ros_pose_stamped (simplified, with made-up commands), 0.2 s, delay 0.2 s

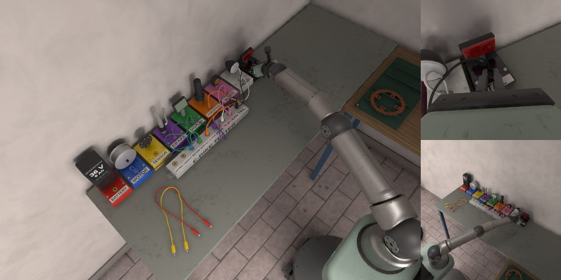R 882 -362 61, 75 -33 -57, -40 -92 0, 12. Camera 277 479 1117, 39 -32 -86, -72 -69 -7
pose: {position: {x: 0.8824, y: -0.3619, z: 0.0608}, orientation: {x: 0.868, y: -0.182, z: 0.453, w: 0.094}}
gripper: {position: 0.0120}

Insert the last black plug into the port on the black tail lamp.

pose: {position: {x: 0.8811, y: -0.3598, z: 0.0310}, orientation: {x: 0.873, y: -0.182, z: 0.444, w: 0.092}}
gripper: {position: 0.0000}
